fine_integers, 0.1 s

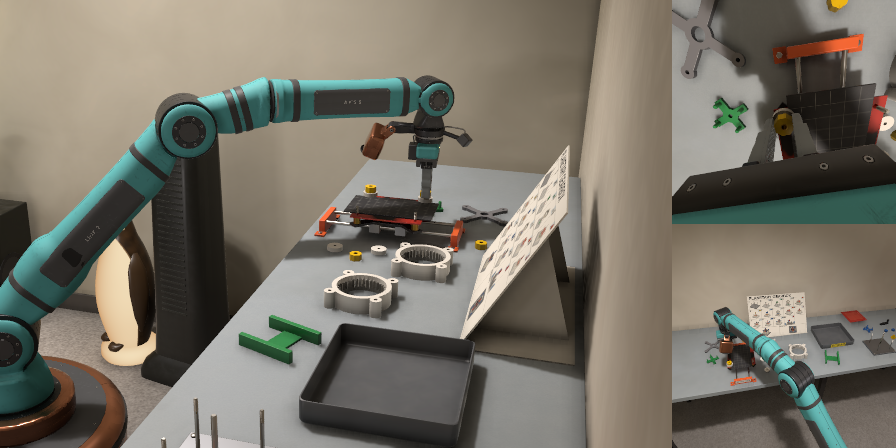R 1017 31 90, 0 0 -100, -41 -91 0, 24. Base. Camera 357 -1676 687, 24 91 -35, 97 -25 2
101697,3050,8985,30706,-6626,59,2402,0,0,0

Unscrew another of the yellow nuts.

101623,3167,9035,31203,-3653,42,1091,-4,11,-2
